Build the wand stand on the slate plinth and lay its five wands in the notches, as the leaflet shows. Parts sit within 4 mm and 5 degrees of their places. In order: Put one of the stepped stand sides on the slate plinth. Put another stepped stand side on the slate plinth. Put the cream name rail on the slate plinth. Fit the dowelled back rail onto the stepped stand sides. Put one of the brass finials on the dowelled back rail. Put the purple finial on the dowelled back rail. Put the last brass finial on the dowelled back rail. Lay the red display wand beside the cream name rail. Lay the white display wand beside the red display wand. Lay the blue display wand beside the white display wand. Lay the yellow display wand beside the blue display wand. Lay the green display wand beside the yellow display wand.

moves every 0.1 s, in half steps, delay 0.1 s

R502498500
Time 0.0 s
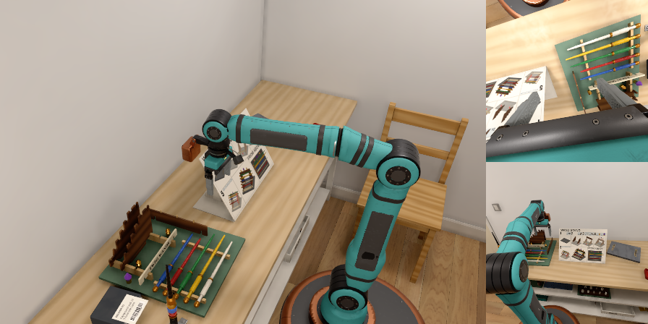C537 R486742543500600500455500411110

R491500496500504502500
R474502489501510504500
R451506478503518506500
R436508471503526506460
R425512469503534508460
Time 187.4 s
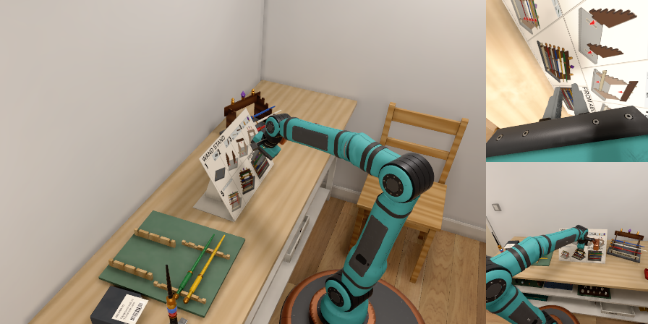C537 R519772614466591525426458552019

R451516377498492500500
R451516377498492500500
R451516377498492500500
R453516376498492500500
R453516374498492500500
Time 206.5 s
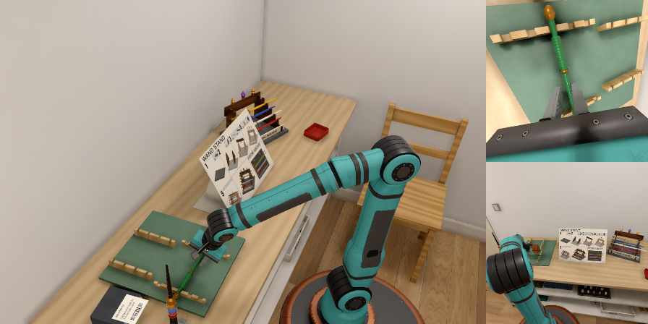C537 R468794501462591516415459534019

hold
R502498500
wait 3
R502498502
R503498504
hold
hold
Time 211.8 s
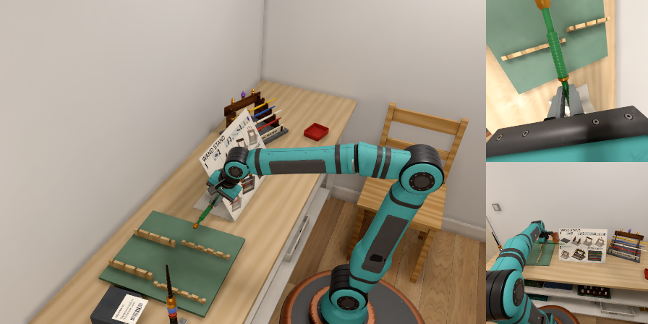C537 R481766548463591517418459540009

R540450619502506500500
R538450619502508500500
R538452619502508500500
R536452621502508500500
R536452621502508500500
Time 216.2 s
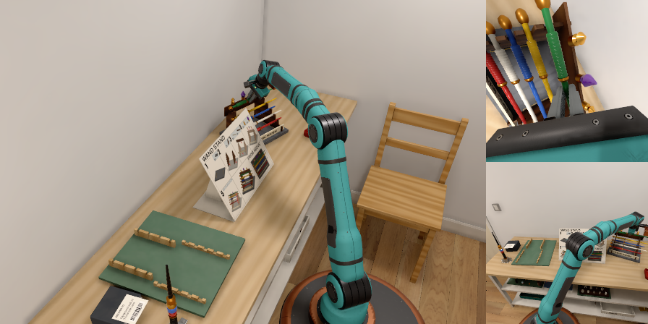C537 R516766735464586537440449562009

hold
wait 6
R494506501
R491516506500502500500
R489526506
R494528503
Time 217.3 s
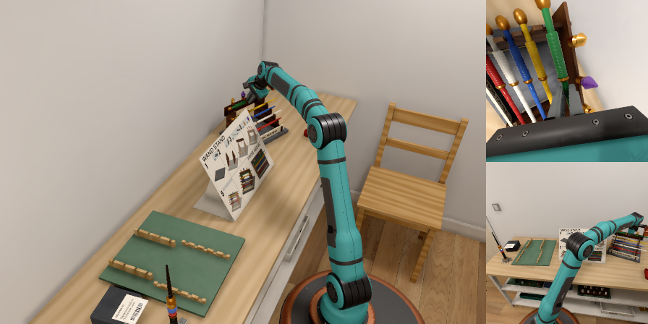C537 R515768736465586537440449562009

R498528498
R500526498
R502518498
hold
hold
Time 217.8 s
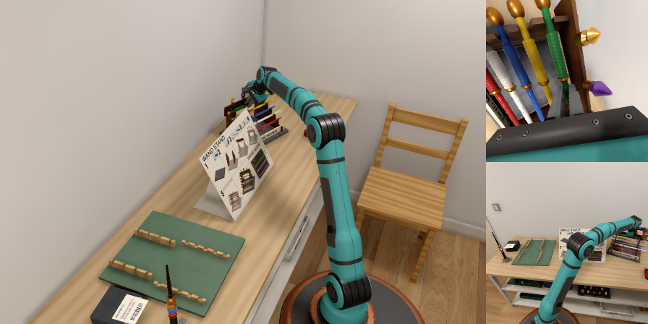C537 R514774736465586537441449562009

hold
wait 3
R500500498500500500510
hold
hold
hold
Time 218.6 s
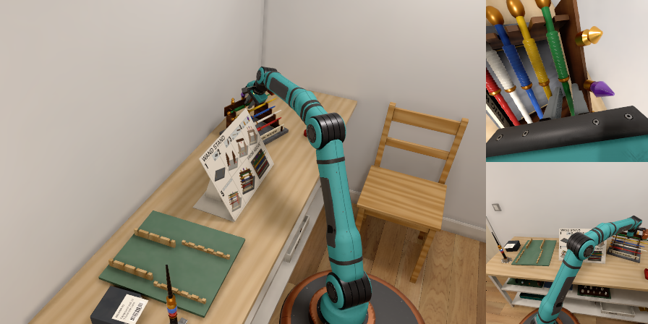C537 R514774737465586537441449562019

hold
hold
R508478490
R517456481
R527426469
R534408461
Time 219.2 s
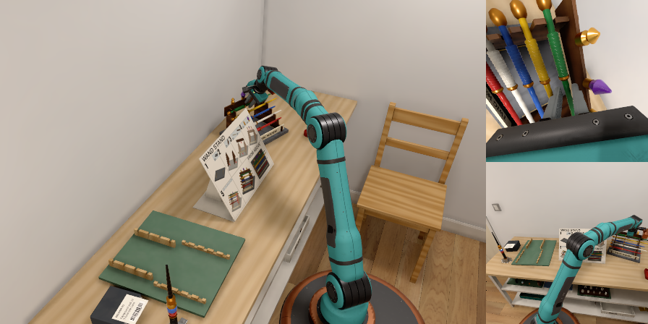C537 R515772735465586537441449562019

R539396458500500498500
R541390458
R536396461498500498500
R530406464
R522428474
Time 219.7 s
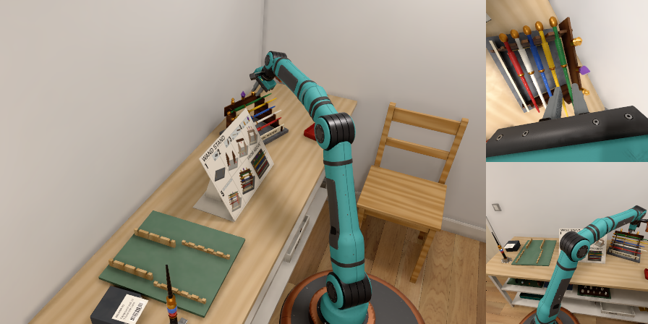C537 R523750727465586537440449562019

R517448481500500498540
R510470488
R505486493
hold
hold
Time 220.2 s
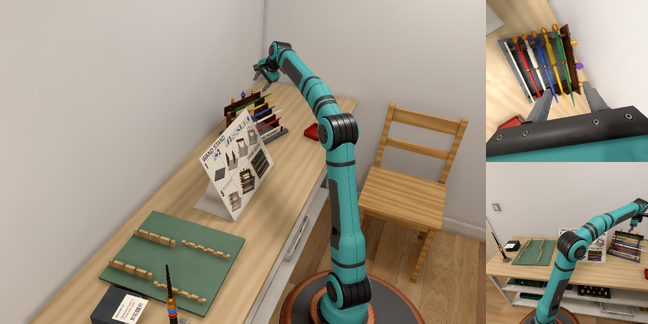C537 R527739723466587536440450563059

hold
hold
hold
hold
hold
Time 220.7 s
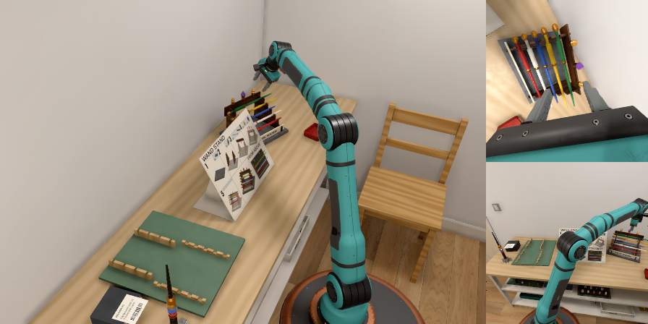C537 R527739723466587536440450563059

hold
hold
hold
hold
hold
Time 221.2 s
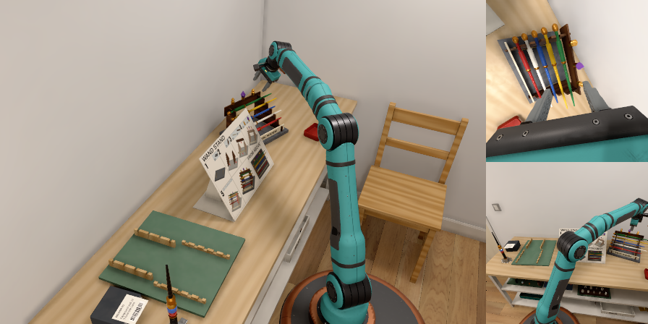C537 R527739723466587536440450563059

done
